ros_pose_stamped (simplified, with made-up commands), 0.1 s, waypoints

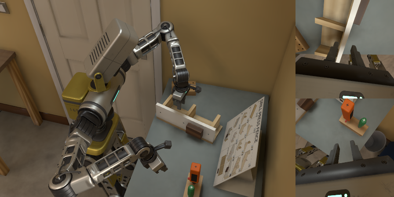R 395 -244 314, 30 30 -91, 71 -71 0, 31. L 376 205 196, 0 1 -100, -23 -97 -1, 36. Base. Camera 598 -909 1445, -24 65 -73, 96 29 -5
right_pose: {position: {x: 0.3949, y: -0.2437, z: 0.3141}, orientation: {x: -0.901, y: -0.375, z: -0.200, w: 0.084}}
right_gripper: {position: 0.0311}
left_pose: {position: {x: 0.3759, y: 0.2049, z: 0.1964}, orientation: {x: -0.993, y: 0.114, z: -0.001, w: 0.003}}
left_gripper: {position: 0.0359}
base: {forward: 0.0000, left: 0.0000, turn_left: 0.000}

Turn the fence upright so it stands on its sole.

right_pose: {position: {x: 0.3947, y: -0.2430, z: 0.3145}, orientation: {x: -0.902, y: -0.375, z: -0.198, w: 0.082}}
left_pose: {position: {x: 0.3850, y: 0.2321, z: 0.2792}, orientation: {x: -0.998, y: 0.070, z: -0.001, w: 0.004}}
base: {forward: 0.0000, left: 0.0000, turn_left: 0.001}
